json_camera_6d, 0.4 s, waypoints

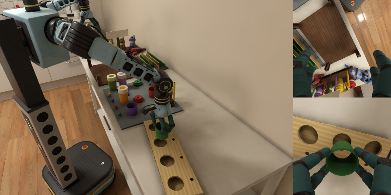R 66 125 856, 4 83 56, -44 -49 76, 42, tips 19 -29 130, 19 29 131, -19 31 131, -19 -31 131. L -392 -467 1388, 5 81 59, -100 -1 9, 112, tips 19 66 131, 19 -66 131, -19 -66 131, -19 66 131. Base. Camera 707, -5 -83 -55
{"right": {"position": [0.066, 0.125, 0.856], "rotation": [-0.899, 0.275, -0.341, -0.436, -0.488, 0.756], "gripper": 0.042, "thumb": [0.019, -0.029, 0.130], "index": [0.019, 0.029, 0.131], "middle": [-0.019, 0.031, 0.131], "ring": [-0.019, -0.031, 0.131]}, "left": {"position": [-0.392, -0.467, 1.388], "rotation": [-0.076, 0.593, -0.802, -0.996, -0.006, 0.090], "gripper": 0.112, "thumb": [0.019, 0.066, 0.131], "index": [0.019, -0.066, 0.131], "middle": [-0.019, -0.066, 0.131], "ring": [-0.019, 0.066, 0.131]}, "base": [0.000, 0.000, 0.000]}

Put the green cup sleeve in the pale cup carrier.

{"right": {"position": [0.067, 0.143, 0.861], "rotation": [-0.907, 0.266, -0.327, -0.419, -0.486, 0.767], "gripper": 0.027, "thumb": [0.019, -0.015, 0.127], "index": [0.019, 0.007, 0.124], "middle": [-0.019, 0.007, 0.124], "ring": [-0.019, -0.007, 0.124]}, "left": {"position": [-0.392, -0.467, 1.388], "rotation": [-0.076, 0.593, -0.802, -0.996, -0.006, 0.090], "gripper": 0.112, "thumb": [0.019, 0.066, 0.131], "index": [0.019, -0.066, 0.131], "middle": [-0.019, -0.066, 0.131], "ring": [-0.019, 0.066, 0.131]}, "base": [0.000, 0.000, 0.000]}
